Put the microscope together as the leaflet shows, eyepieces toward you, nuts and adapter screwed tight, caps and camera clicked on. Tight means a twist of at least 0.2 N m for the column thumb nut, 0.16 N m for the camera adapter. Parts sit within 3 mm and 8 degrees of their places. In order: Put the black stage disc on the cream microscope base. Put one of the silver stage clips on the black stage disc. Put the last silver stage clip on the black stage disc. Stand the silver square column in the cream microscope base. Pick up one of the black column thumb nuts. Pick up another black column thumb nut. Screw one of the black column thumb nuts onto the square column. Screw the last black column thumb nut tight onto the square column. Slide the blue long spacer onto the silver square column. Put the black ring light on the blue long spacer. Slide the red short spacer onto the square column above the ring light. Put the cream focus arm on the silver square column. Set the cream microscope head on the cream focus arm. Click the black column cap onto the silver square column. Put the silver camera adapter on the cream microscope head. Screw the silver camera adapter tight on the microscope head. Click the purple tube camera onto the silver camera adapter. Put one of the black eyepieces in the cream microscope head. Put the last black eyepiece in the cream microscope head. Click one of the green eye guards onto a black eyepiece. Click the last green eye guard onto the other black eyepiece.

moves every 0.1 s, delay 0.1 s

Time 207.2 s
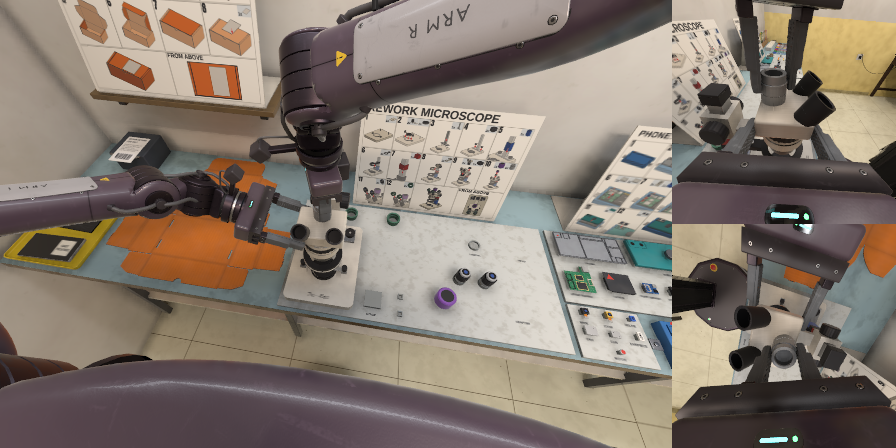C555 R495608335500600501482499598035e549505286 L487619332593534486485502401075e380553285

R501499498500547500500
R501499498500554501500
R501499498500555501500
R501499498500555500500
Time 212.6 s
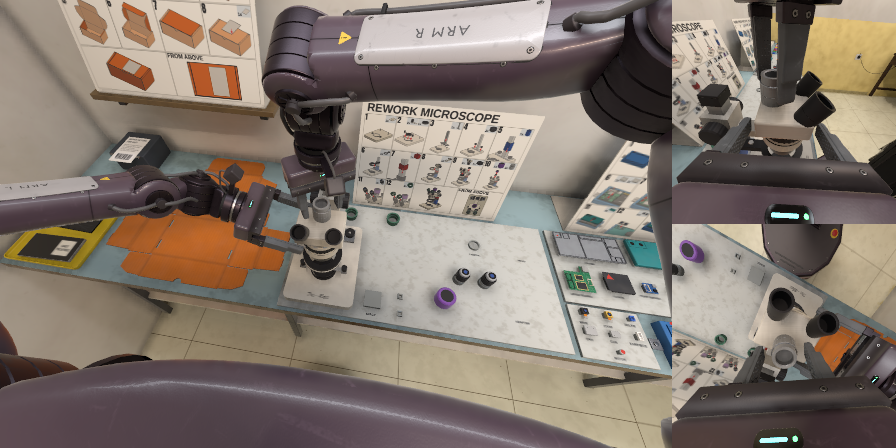C555 R494607335500600500407500464057e556520296 L486619332593534486484502401092e380553285

R509469494500495500500e505478488 L467488504498499506500
R523473490500488500500e518477486 L463488508495497513500
R542487485500478500500e536482485 L464491512492494522500
R553502482500470500500e545489485 L466493514490492527500
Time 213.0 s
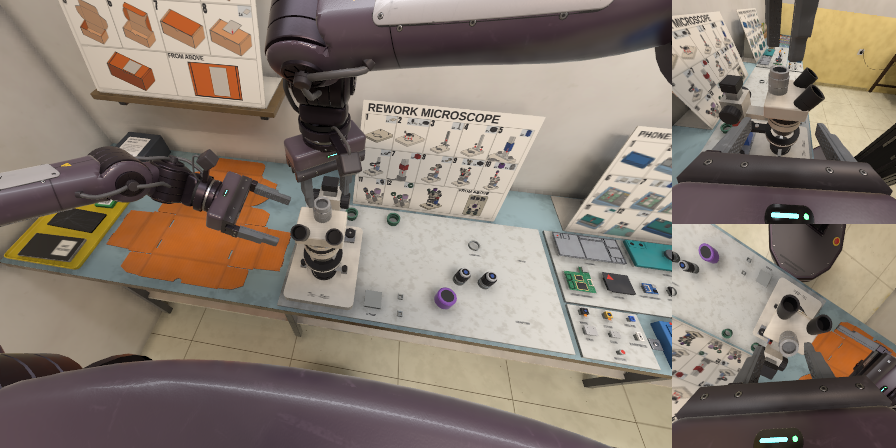C555 R500596333500600501411500455057e561510290 L473615335590543487487497401092e377551278

R555513482500468500500e544495485 L468494515490491529500
R550522483500468500500e538500487 L468494515491489530500
R545529483500468500500e532504490 L467494514492487530500
R541535484500468500500e527507493 L466493514494486530500
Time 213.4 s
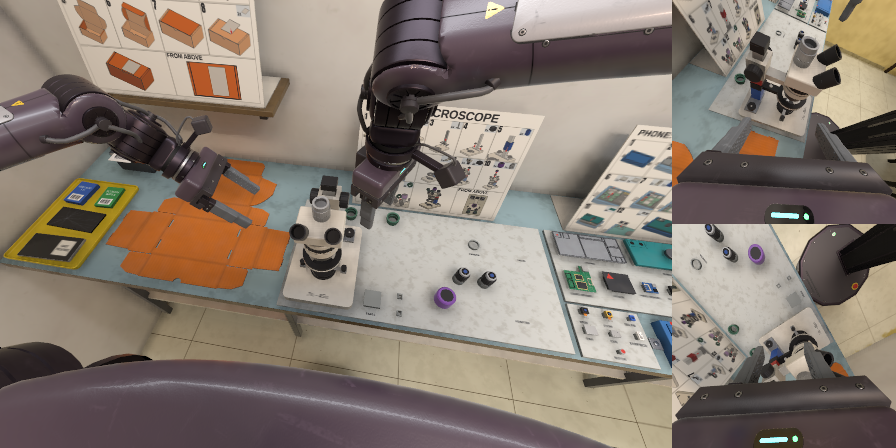C555 R522601325499600501442500419057e580506283 L458612342566574490507481402092e377545280

R539539485500468500500 L467493514496486529500
R539541486500469499500 L469493514497486527500
R539541486500470499500e529528500 L472492512499486525500
R538541486500469500500e539543499 L476493510500488522500e517480517
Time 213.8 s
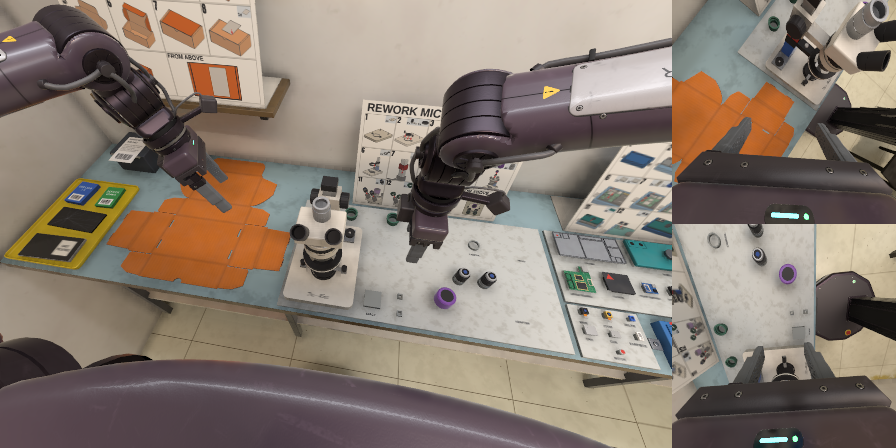C555 R539619319500600500487500401057e592511280 L443609349531595495536484408092e383537288

R538541486500469500500e540549494 L481494508501490518500e516479514
R537540486500472500500e533543491 L486494506501493514500e515481511
R532536487500475500500e526537489 L489496504501495510500e512485507
R525532490501479500500e520535489 L492498502501496506500e509490506
